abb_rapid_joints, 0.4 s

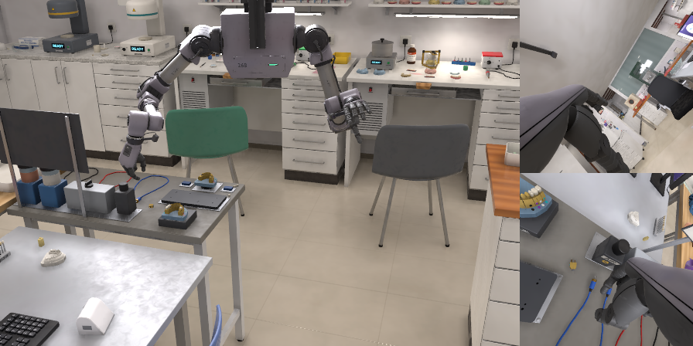R joints -21 47 117 30 -91 49, 288 -470 112, -50 10 -86, 71 -52 -47, 14, tips 15 27 125, 22 67 126, 5 44 74, -11 40 66, -27 37 59. L joints 0 18 125 0 -35 0, 559 337 376, 80 19 -57, -60 25 -76, 96, tips 15 12 123, 26 -105 124, 5 -106 125, -16 -106 122, -40 -102 103. Torso joints 719. Base. Camera 2202 135 958, -91 -6 -40, -6 100 -3
T_ROB_R: MoveAbsJ [-21.0,47.3,117.5,30.1,-91.3,49.2], vmax, fine, tool0;
T_ROB_R: g_MoveTo 13.8;
T_ROB_R: Set_thumb [14.6,26.5,124.9];
T_ROB_R: Set_index [22.2,67.0,125.7];
T_ROB_R: Set_middle [5.0,43.7,73.9];
T_ROB_R: Set_ring [-11.3,40.3,65.9];
T_ROB_R: Set_little [-27.0,37.3,59.0];
T_ROB_L: MoveAbsJ [0.0,17.8,125.1,-0.1,-35.1,-0.4], vmax, fine, tool0;
T_ROB_L: g_MoveTo 96.0;
T_ROB_L: Set_thumb [15.0,12.0,123.1];
T_ROB_L: Set_index [25.9,-105.4,124.4];
T_ROB_L: Set_middle [5.0,-106.2,125.3];
T_ROB_L: Set_ring [-16.1,-106.3,121.7];
T_ROB_L: Set_little [-39.7,-102.0,103.2];
Set_torso [718.5];
Set_base [0.0,0.0,0.0];

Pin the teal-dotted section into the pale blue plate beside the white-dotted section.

T_ROB_R: MoveAbsJ [-16.7,46.5,114.9,37.0,-90.0,30.0], vmax, fine, tool0;
T_ROB_R: g_MoveTo 13.3;
T_ROB_R: Set_thumb [14.9,26.0,124.9];
T_ROB_R: Set_index [22.2,67.1,125.7];
T_ROB_R: Set_middle [5.0,43.6,73.8];
T_ROB_R: Set_ring [-11.5,40.2,65.3];
T_ROB_R: Set_little [-27.3,37.4,58.6];
T_ROB_L: MoveAbsJ [0.0,17.9,125.1,0.0,-35.1,-0.4], vmax, fine, tool0;
